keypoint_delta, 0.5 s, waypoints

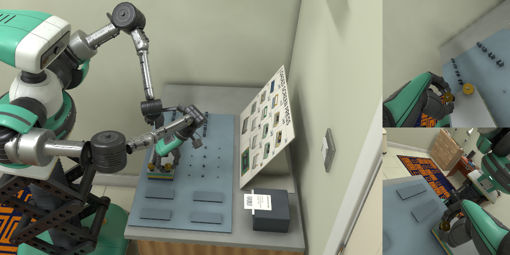R -103 1004 945, 0 100 0, -97 0 -25, 23, tips 15 27 124, 24 65 125, 6 65 126, -10 40 66, -22 39 59. L -145 1000 1139, -1 100 0, 8 0 -100, 24, tips 15 -27 124, 24 -66 125, 6 -66 125, -10 -40 66, -22 -39 60. Base. Camera 1080, -1 66 75, 100 2 0

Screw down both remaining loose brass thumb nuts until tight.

R500500501480501477518501521t500505499i500495500m500495499r500500500l500500500 L500501500474499513525500488t500495500i499503500m500503499r500500500l500501499
